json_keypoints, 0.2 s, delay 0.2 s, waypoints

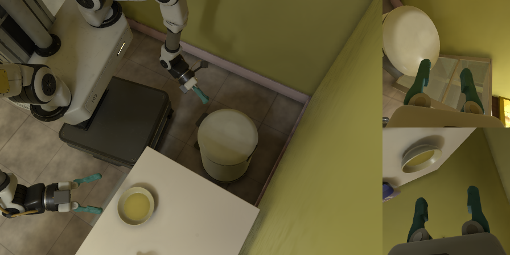R 326 -375 754, 84 45 -31, -39 89 23, 72. L 451 84 526, 81 -39 -44, 20 -53 83, 54. Camera 658 -389 1497, -20 33 -92, 93 35 -8
{"right": {"points": [225.9, -429.1, 791.2, 344.5, -416.3, 743.4, 308.4, -334.3, 764.2]}, "left": {"points": [353.5, 129.9, 578.9, 457.9, 64.1, 556.2, 443.2, 103.0, 495.3]}}

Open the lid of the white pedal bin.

{"right": {"points": [224.8, -429.2, 791.8, 343.5, -416.4, 744.3, 307.3, -334.4, 765.0]}, "left": {"points": [314.5, 114.4, 474.9, 428.1, 74.5, 440.3, 392.6, 91.0, 379.8]}}
